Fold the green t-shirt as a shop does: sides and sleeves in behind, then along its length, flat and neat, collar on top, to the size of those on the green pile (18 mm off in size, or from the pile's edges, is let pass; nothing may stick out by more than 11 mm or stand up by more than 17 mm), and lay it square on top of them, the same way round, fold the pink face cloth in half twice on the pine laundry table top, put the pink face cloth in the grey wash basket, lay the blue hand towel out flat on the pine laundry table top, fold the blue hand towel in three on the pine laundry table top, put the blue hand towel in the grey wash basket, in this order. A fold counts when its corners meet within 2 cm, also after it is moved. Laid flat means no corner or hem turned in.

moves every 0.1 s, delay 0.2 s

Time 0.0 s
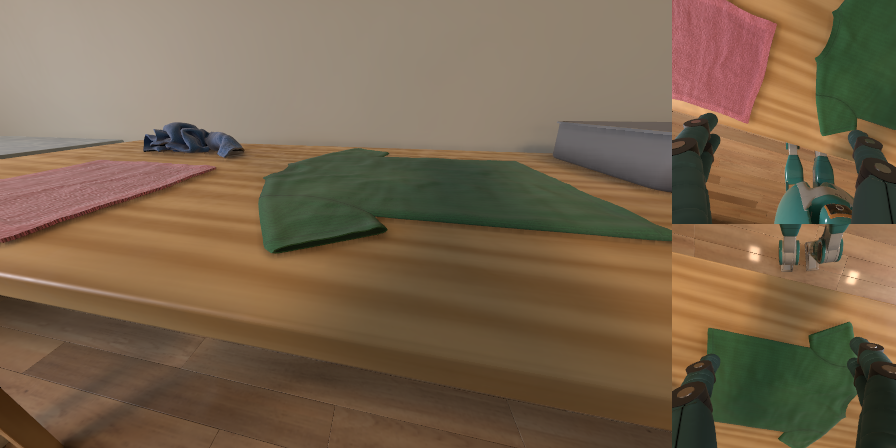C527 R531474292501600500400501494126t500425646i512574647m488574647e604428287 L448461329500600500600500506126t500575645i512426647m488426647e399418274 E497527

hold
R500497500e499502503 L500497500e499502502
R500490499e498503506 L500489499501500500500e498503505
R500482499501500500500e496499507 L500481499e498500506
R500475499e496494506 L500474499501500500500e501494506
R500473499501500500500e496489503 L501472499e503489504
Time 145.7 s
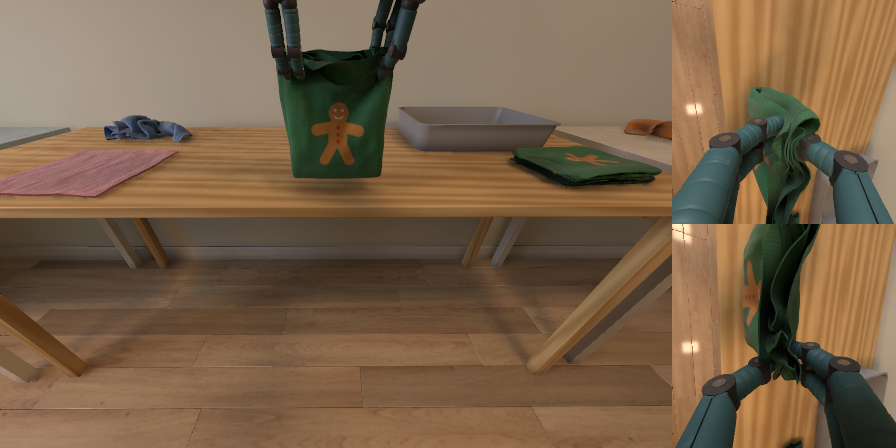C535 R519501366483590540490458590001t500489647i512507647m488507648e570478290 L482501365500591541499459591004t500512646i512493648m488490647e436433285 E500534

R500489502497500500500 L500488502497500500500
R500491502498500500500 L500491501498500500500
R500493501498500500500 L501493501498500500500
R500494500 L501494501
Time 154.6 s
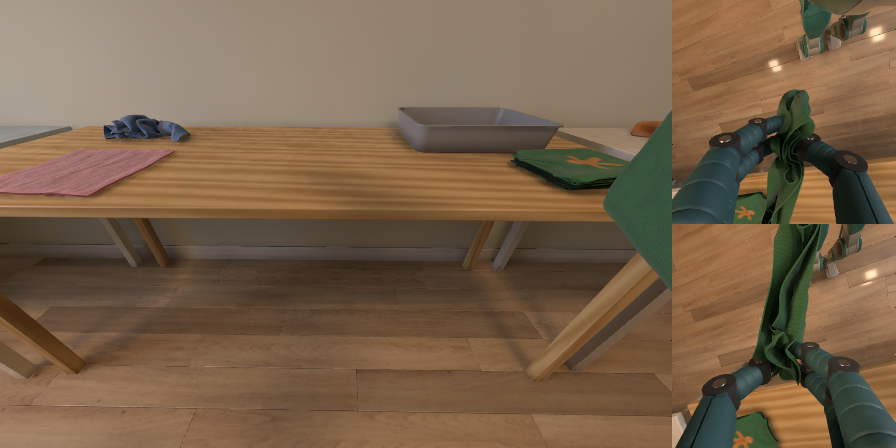C535 R571483299509597479404514524000t500489647i512507647m488506647e620439259 L559482264514599496407514533003t500512646i512493648m488490647e480406256 E500534

B507479508
B507477509
B508475509
B509474510
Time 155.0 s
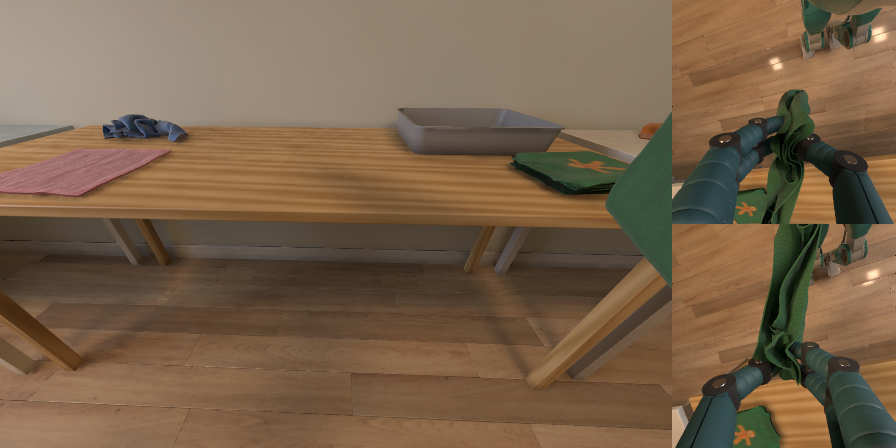C535 R571483299509597479404514524000t500489647i512507647m488506647e618439258 L559482264514599495407514533003t500512646i512493648m488490647e479406255 E500534

B509473511
B510471511
B510470511
B511468512
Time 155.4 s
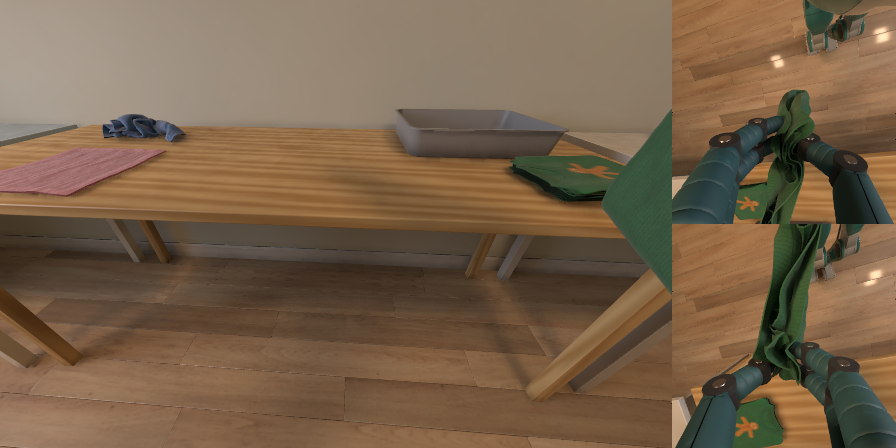C535 R571483299509597479404514524000t500489647i512507647m488506647e618439258 L559482264514599496407514533003t500512646i512493648m488490647e478406255 E500534

B511467513
B512466513
R500500500 B512465513
B512464513
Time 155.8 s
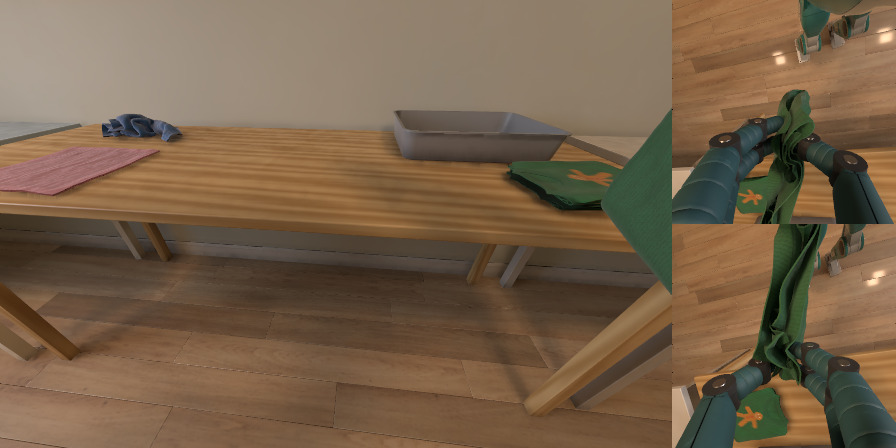C535 R571483299509597479404514524000t500489647i512507647m488506647e620439259 L559482264514599496407514533003t500512646i512493648m488490647e480406256 E500534

B512463514
B513462514
B513462514
B513462515
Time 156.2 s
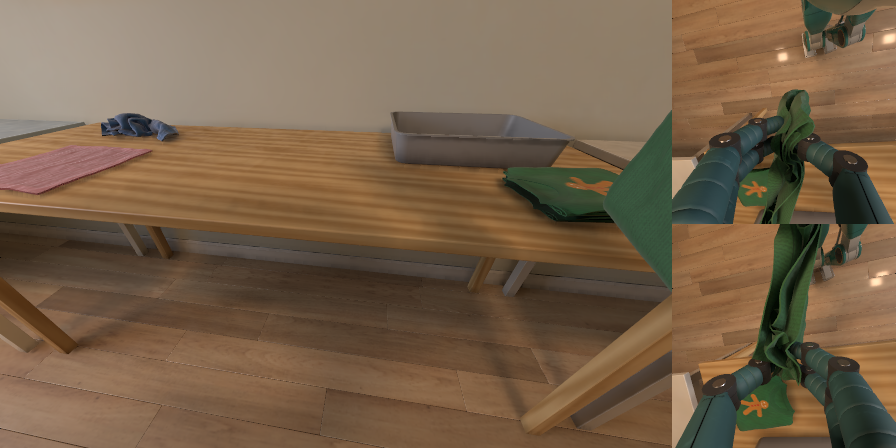C534 R571483298509597479404514524000t500489647i512507647m488506647e619439259 L559482264514599496407514533003t500512646i512493648m488490647e480406256 E500534

B513462515
B513461515
B513460515
B514460515
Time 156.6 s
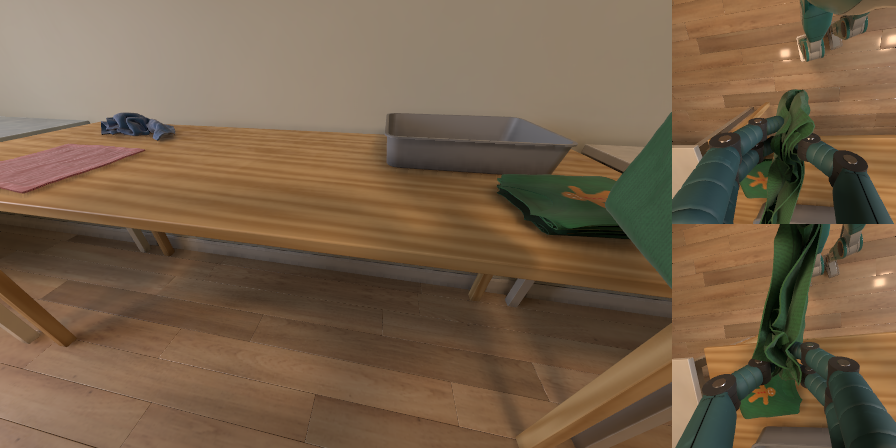C535 R571483298509597479404514524000t500489647i512507647m488506647e618439258 L559482264514599496407514533003t500512646i512493648m488490647e478406255 E500534

B514460515
B514460515
L499500500 B514460516
B513461515
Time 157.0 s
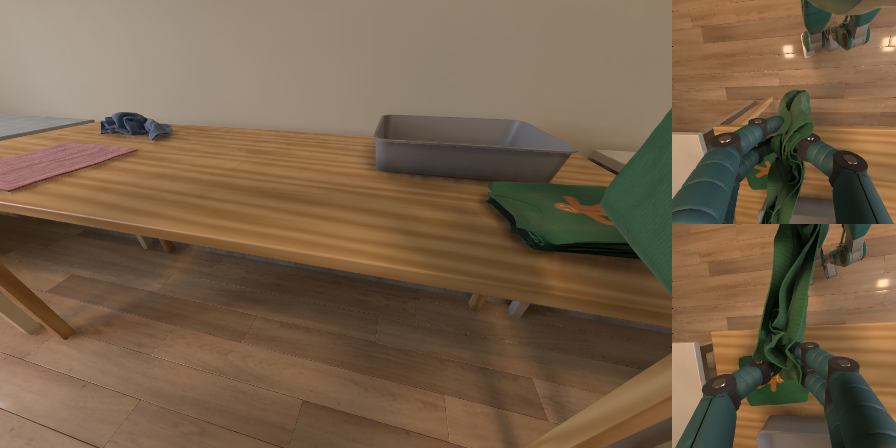C535 R571483299509597479404514524000t500489647i512507647m488506647e620439259 L559482264514599495407514533003t500512646i512493648m488490647e480406256 E500534

B513461515
B513461515
B513462515
B513462514
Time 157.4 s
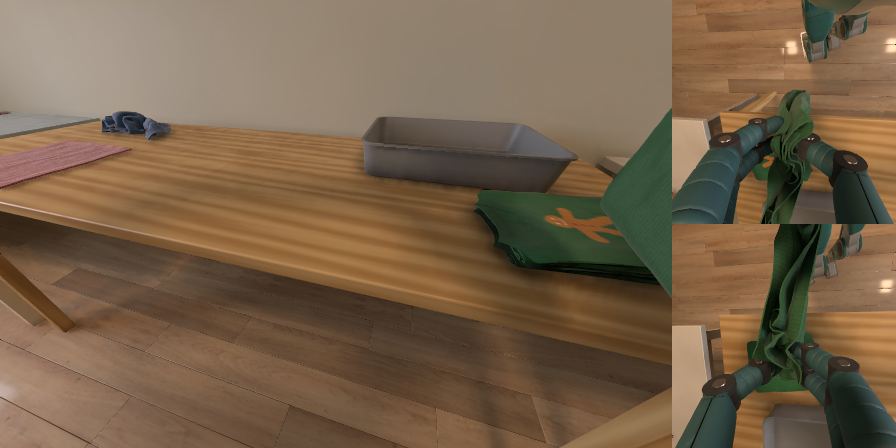C535 R571483298509597479404514524000t500489647i512507647m488506647e619439259 L559482265514599496407514533003t500512646i512493648m488490647e480406256 E500534

B513463513
B512464514
B512465514
B512466513
